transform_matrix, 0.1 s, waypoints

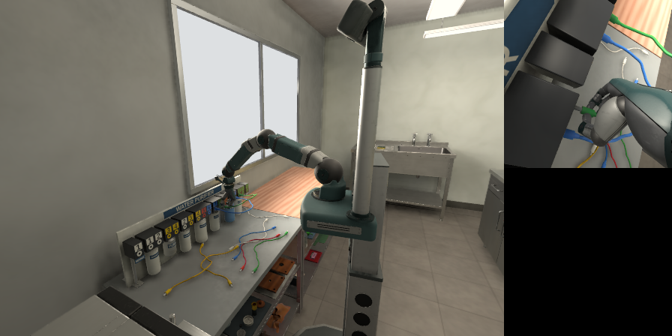R 671 -181 173, 30 52 -80, -37 -71 -60, 1, tips 17 36 105, 18 58 107, 7 45 63. Base. Camera -1 1002 768, 36 -90 -25, -93 -37 -4
matrix: 0.878 -0.370 0.305 0.671 -0.479 -0.706 0.523 -0.181 0.022 -0.604 -0.796 0.173; gripper: 0.001; thumb: 0.017 0.036 0.105; index: 0.018 0.058 0.107; middle: 0.007 0.045 0.063
base: 0.000 0.000 0.000

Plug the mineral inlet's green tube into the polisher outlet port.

matrix: 0.875 -0.380 0.302 0.676 -0.485 -0.704 0.520 -0.182 0.015 -0.601 -0.799 0.172; gripper: 0.000; thumb: 0.020 0.056 0.094; index: 0.022 0.041 0.096; middle: 0.007 0.044 0.063
